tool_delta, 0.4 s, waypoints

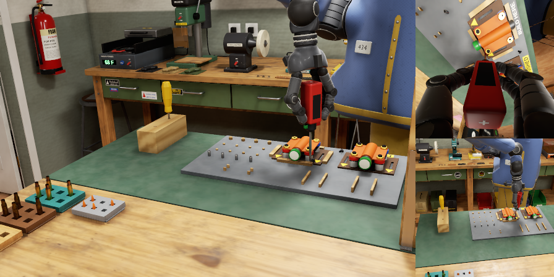R 251 358 1146, 7 99 -13, 87 1 49, 36, tips 0 -29 177, 15 29 178, -15 29 178. Camera 515, -2 34 94, 100 6 0

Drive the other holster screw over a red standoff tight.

R497502499500500500486t500522493i500485496m500483495
